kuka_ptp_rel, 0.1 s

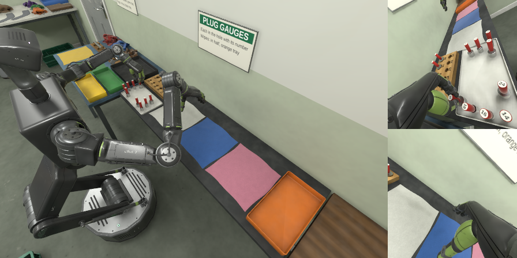R joints 70 40 -46 102 -129 97 -138, 555 -212 178, 0 0 -100, 100 0 0, 96, tips 15 -12 123, 21 106 124, 4 106 125, -13 107 122, -28 104 102. L joints 50 55 -35 86 90 -79 -40, 518 318 68, 0 0 -100, -54 84 0, 5, tips 16 -37 124, 24 -53 125, 7 -59 126, -10 -40 59, -21 -40 54. Torso joints 337. Base. Camera 123 -766 794, 41 51 -75, 77 -64 -1

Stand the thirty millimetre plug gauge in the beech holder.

L: PTP_REL {A1 0.71, A2 -0.12, A3 0.04, A4 -0.05, A5 0.02, A6 -0.63, A7 0.35}
L: GRIP(0.0)
